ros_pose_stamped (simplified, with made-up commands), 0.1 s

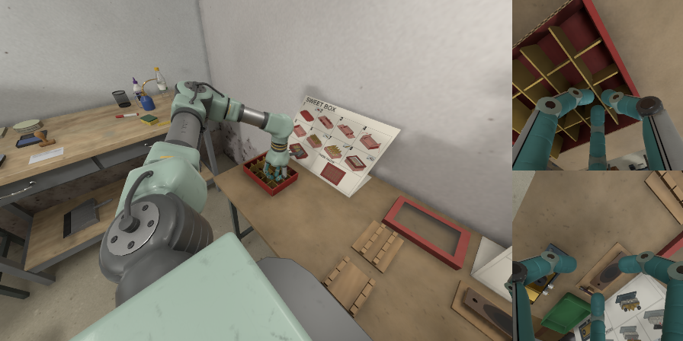R 461 -202 1040, 0 0 -100, 98 17 0, 53, tips 0 -35 136, 30 18 136, -30 17 136. L 459 421 888, -1 1 -100, 0 -100 -1, 12, tips 0 14 146, 12 -7 147, -12 -7 146. Base. Head 52 43. Camera 77 66 1410, 45 57 -69, 79 -62 0
right_pose: {position: {x: 0.4605, y: -0.2017, z: 1.0399}, orientation: {x: -0.643, y: -0.766, z: 0.001, w: 0.000}}
right_gripper: {position: 0.0533}
right_thumb: {thumb_x: 0.0000, thumb_y: -0.0348, thumb_z: 0.1361}
right_index: {index_x: 0.0299, index_y: 0.0175, index_z: 0.1359}
right_middle: {middle_x: -0.0298, middle_y: 0.0174, middle_z: 0.1358}
left_pose: {position: {x: 0.4591, y: 0.4208, z: 0.8884}, orientation: {x: -1.000, y: 0.000, z: 0.006, w: 0.003}}
left_gripper: {position: 0.0119}
left_thumb: {thumb_x: 0.0000, thumb_y: 0.0140, thumb_z: 0.1464}
left_index: {index_x: 0.0121, index_y: -0.0068, index_z: 0.1470}
left_middle: {middle_x: -0.0120, middle_y: -0.0070, middle_z: 0.1464}
base: {forward: 0.0000, left: 0.0000, turn_left: 0.000}
head: {pan: 0.905, tilt: 0.754}

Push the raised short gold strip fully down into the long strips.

right_pose: {position: {x: 0.4607, y: -0.2017, z: 1.0398}, orientation: {x: -0.643, y: -0.766, z: 0.001, w: 0.000}}
right_gripper: {position: 0.0534}
right_index: {index_x: 0.0299, index_y: 0.0173, index_z: 0.1360}
right_middle: {middle_x: -0.0298, middle_y: 0.0175, middle_z: 0.1357}
left_pose: {position: {x: 0.4588, y: 0.4215, z: 0.8998}, orientation: {x: -1.000, y: 0.000, z: 0.006, w: 0.003}}
left_gripper: {position: 0.0126}
left_thumb: {thumb_x: 0.0000, thumb_y: 0.0146, thumb_z: 0.1463}
left_index: {index_x: 0.0119, index_y: -0.0065, index_z: 0.1472}
left_middle: {middle_x: -0.0125, middle_y: -0.0072, middle_z: 0.1465}
base: {forward: 0.0000, left: -0.0001, turn_left: 0.000}
